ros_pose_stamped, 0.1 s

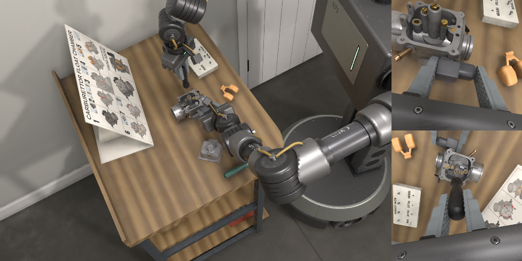R 575 -128 1011, 0 0 -100, 73 68 0, 19. L 525 -86 834, 17 -80 -57, -98 -22 0, 50. Base. Camera 623 654 1989, -3 -50 -86, -96 26 -12
right_pose: {position: {x: 0.5753, y: -0.1278, z: 1.0108}, orientation: {x: 0.400, y: 0.916, z: -0.001, w: 0.001}}
right_gripper: {position: 0.0194}
left_pose: {position: {x: 0.5252, y: -0.0858, z: 0.8337}, orientation: {x: 0.692, y: -0.555, z: 0.360, w: 0.291}}
left_gripper: {position: 0.0504}
base: {forward: 0.0000, left: 0.0000, turn_left: 0.000}

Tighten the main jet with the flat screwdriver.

right_pose: {position: {x: 0.5755, y: -0.1277, z: 1.0094}, orientation: {x: 0.399, y: 0.917, z: -0.001, w: 0.001}}
right_gripper: {position: 0.0000}
left_pose: {position: {x: 0.5255, y: -0.0858, z: 0.8325}, orientation: {x: 0.692, y: -0.555, z: 0.359, w: 0.289}}
left_gripper: {position: 0.0404}
